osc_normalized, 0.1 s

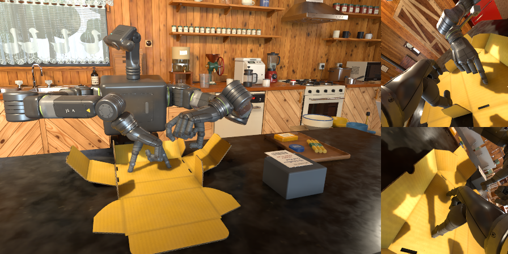R 517 -5 12, 15 0 -99, 4 100 0, 74, tips 16 -14 122, 16 107 123, 6 43 75, -10 40 66, -21 39 59. L 601 72 105, 13 -41 -90, -5 91 -42, 30, tips 15 -16 107, 16 -78 108, 6 -43 75, -10 -41 66, -21 -39 59. Base. Camera 1272 -116 353, -92 29 -27, 30 95 1

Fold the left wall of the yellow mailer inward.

[0.003, -0.001, -0.002, 0.000, 0.000, 0.000, -0.22, 0.000, 0.000, 0.000, -0.004, -0.009, 0.002, 0.000, 0.000, 0.000, 0.000, 0.000, 0.000, 0.000, 0.000, 0.000, 0.133, -0.001, -0.018, 0.001, -0.016, 0.029, 0.37, 0.000, 0.000, 0.000, 0.000, 0.000, 0.000, 0.000, 0.000, 0.000, 0.000, 0.000, 0.000, 0.000, 0.000, 0.000, 0.000, 0.000, 0.000]
